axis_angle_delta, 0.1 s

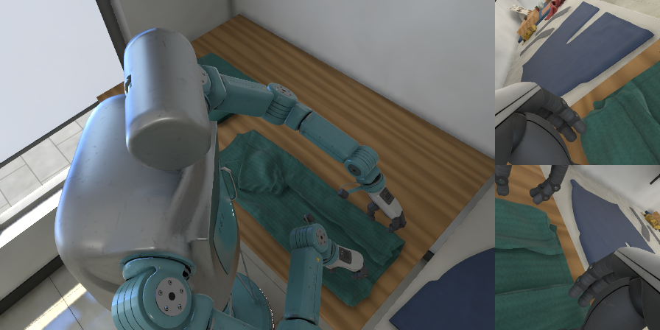R 425 -27 858, 1 0 -100, 99 -14 1, 40, tips 15 19 125, 21 74 125, 4 74 125. L 554 117 857, 3 -2 -100, -79 61 -3, 40, tips 15 -19 124, 21 -74 125, 4 -75 125. Base. Camera 224 -422 1888, -5 59 -80, 100 1 -6

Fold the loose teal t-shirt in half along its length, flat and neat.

right position: 0.8 -0.8 -0.2; rotation: -0.01 -0.07 -1.00 7.0; gripper: 4.0; thumb: 0.0 0.0 0.0; index: 0.0 0.0 0.0; middle: 0.0 0.0 0.0
left position: 0.5 -0.7 -0.3; rotation: -0.10 -0.99 0.05 0.2; gripper: 4.0; thumb: 0.0 0.0 0.0; index: 0.0 0.0 0.0; middle: 0.0 0.0 0.0
base: 0.0 0.0 0.0
